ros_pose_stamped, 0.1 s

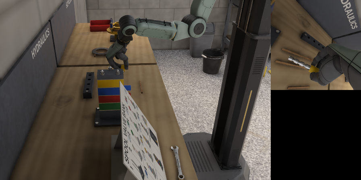R 558 54 161, -38 -25 -89, 86 -44 -25, 18, tips 19 37 148, 31 73 150, 8 74 149, -14 52 67. Base. Camera 600 1274 733, -8 -86 -50, -100 9 1
pose: {position: {x: 0.5578, y: 0.0545, z: 0.1614}, orientation: {x: -0.817, y: -0.527, z: 0.235, w: 0.000}}
gripper: {position: 0.0177}
thumb: {thumb_x: 0.0195, thumb_y: 0.0368, thumb_z: 0.1483}
index: {index_x: 0.0312, index_y: 0.0734, index_z: 0.1501}
middle: {middle_x: 0.0080, middle_y: 0.0737, middle_z: 0.1489}
ring: {ring_x: -0.0136, ring_y: 0.0517, ring_z: 0.0672}
base: {forward: 0.0000, left: 0.0000, turn_left: 0.000}

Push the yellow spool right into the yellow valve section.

pose: {position: {x: 0.5361, y: 0.0744, z: 0.1638}, orientation: {x: -0.874, y: -0.438, z: 0.192, w: 0.082}}
gripper: {position: 0.0027}
thumb: {thumb_x: 0.0222, thumb_y: 0.0617, thumb_z: 0.1398}
index: {index_x: 0.0290, index_y: 0.0593, index_z: 0.1451}
middle: {middle_x: 0.0074, middle_y: 0.0637, middle_z: 0.1446}
ring: {ring_x: -0.0136, ring_y: 0.0518, ring_z: 0.0671}
